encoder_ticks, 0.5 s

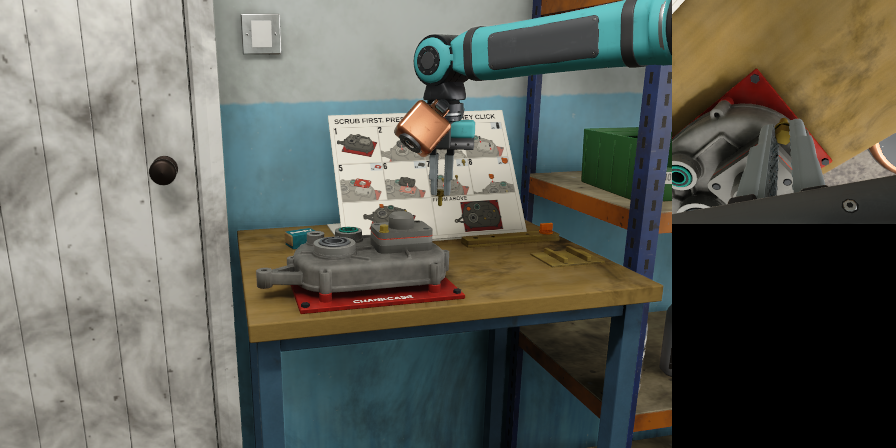R joints -6 4 91 0 85 -125, 699 65 153, 1 0 -100, -76 -65 0, 12. Camera -40 819 360, 79 -56 -25, -58 -81 -2
1981,2094,3081,2046,3011,626,12

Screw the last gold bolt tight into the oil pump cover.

1921,2102,3082,2049,3005,514,0
